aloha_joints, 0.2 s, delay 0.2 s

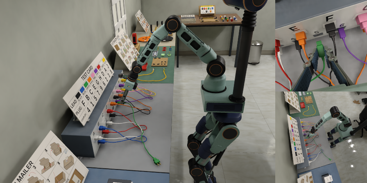R joints 8 40 7 105 -16 10 12, 634 -21 104, 42 1 -91, 0 -100 -1, 20. Torso joints 388. Base. Camera 260 1380 968, 16 -86 -48, -99 -15 -7
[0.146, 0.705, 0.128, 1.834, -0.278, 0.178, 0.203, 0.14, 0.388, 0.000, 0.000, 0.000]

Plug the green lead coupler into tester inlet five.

[0.096, 0.838, 0.077, 1.740, -0.281, 0.128, 0.219, 0.00, 0.388, 0.000, 0.000, 0.000]
